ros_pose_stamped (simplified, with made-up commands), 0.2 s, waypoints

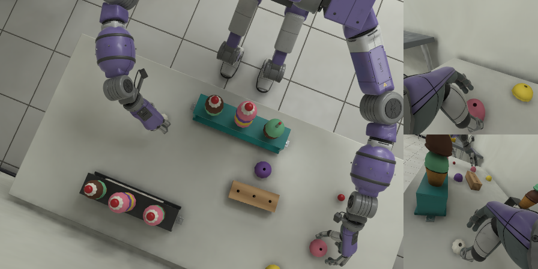R 513 -213 809, -15 9 -99, 51 86 0, 46, tips 15 16 124, 24 77 125, 6 77 125, -10 40 66. L 711 446 796, 40 -41 -82, -71 -70 1, 66, tips 15 -6 124, 24 -87 125, 7 -87 125, -10 -40 66. Base. Camera 695 16 2256, -12 -5 -99, -37 93 0
right_pose: {position: {x: 0.5128, y: -0.2135, z: 0.8086}, orientation: {x: -0.262, y: -0.961, z: -0.023, w: 0.082}}
right_gripper: {position: 0.0460}
right_thumb: {thumb_x: 0.0149, thumb_y: 0.0164, thumb_z: 0.1239}
right_index: {index_x: 0.0238, index_y: 0.0773, index_z: 0.1254}
right_middle: {middle_x: 0.0060, middle_y: 0.0774, middle_z: 0.1253}
right_ring: {ring_x: -0.0100, ring_y: 0.0403, ring_z: 0.0663}
left_pose: {position: {x: 0.7108, y: 0.4456, z: 0.7961}, orientation: {x: 0.881, y: -0.365, z: 0.276, w: 0.120}}
left_gripper: {position: 0.0659}
left_thumb: {thumb_x: 0.0145, thumb_y: -0.0062, thumb_z: 0.1244}
left_index: {index_x: 0.0241, index_y: -0.0868, index_z: 0.1253}
left_middle: {middle_x: 0.0067, middle_y: -0.0872, middle_z: 0.1253}
left_ring: {ring_x: -0.0099, ring_y: -0.0400, ring_z: 0.0658}
base: {forward: 0.0000, left: 0.0000, turn_left: 0.000}

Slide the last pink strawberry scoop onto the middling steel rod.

right_pose: {position: {x: 0.5131, y: -0.2133, z: 0.8085}, orientation: {x: -0.262, y: -0.961, z: -0.023, w: 0.083}}
right_gripper: {position: 0.0461}
right_thumb: {thumb_x: 0.0150, thumb_y: 0.0164, thumb_z: 0.1239}
right_index: {index_x: 0.0238, index_y: 0.0776, index_z: 0.1255}
right_middle: {middle_x: 0.0060, middle_y: 0.0773, middle_z: 0.1258}
right_ring: {ring_x: -0.0092, ring_y: 0.0403, ring_z: 0.0658}
left_pose: {position: {x: 0.7141, y: 0.4426, z: 0.7740}, orientation: {x: 0.881, y: -0.365, z: 0.277, w: 0.118}}
left_gripper: {position: 0.0662}
left_thumb: {thumb_x: 0.0146, thumb_y: -0.0059, thumb_z: 0.1244}
left_index: {index_x: 0.0241, index_y: -0.0870, index_z: 0.1253}
left_middle: {middle_x: 0.0067, middle_y: -0.0874, middle_z: 0.1253}
left_ring: {ring_x: -0.0099, ring_y: -0.0403, ring_z: 0.0655}
base: {forward: 0.0001, left: 0.0001, turn_left: 0.000}
